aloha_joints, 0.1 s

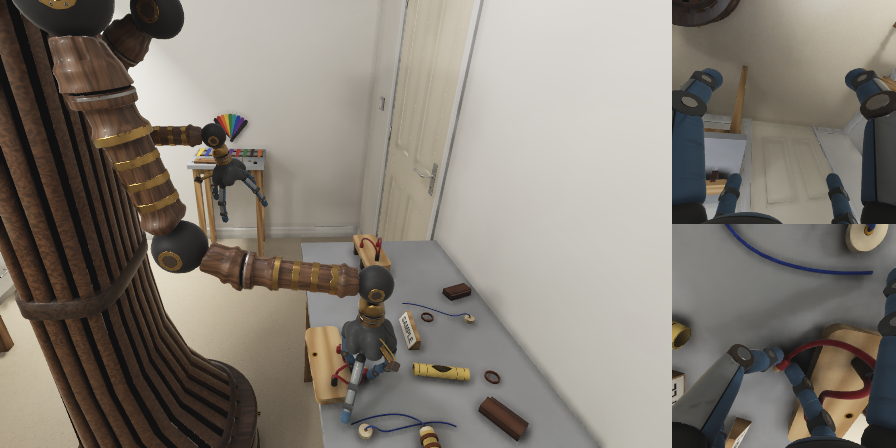R joints -15 8 26 79 -1 -86 -160, 597 -287 19, 3 4 -100, -86 51 0, 10, tips 0 -15 179, 144 0 159, 0 15 179, -144 0 159. L joints -8 -51 21 140 2 -76 -32, 239 425 189, 23 25 -94, -87 48 -8, 195, tips 0 110 179, 110 0 179, 0 -110 179, -110 0 179. Torso joints 604. Base. Camera 380 -902 757, 16 88 -45, 99 -15 6
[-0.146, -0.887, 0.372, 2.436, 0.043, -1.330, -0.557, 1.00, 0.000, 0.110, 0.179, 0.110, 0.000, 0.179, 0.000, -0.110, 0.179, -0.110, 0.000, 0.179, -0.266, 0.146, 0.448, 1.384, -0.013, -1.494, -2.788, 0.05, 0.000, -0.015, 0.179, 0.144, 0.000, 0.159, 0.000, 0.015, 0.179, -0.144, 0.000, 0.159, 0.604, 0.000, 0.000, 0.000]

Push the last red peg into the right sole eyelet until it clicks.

[-0.146, -0.886, 0.372, 2.437, 0.043, -1.331, -0.557, 1.00, 0.000, 0.110, 0.179, 0.110, 0.000, 0.179, 0.000, -0.110, 0.179, -0.110, 0.000, 0.179, -0.266, 0.143, 0.448, 1.391, -0.012, -1.501, -2.786, 0.00, 0.000, -0.005, 0.174, 0.136, 0.000, 0.165, 0.000, 0.001, 0.172, -0.136, 0.000, 0.165, 0.604, 0.000, 0.000, 0.000]
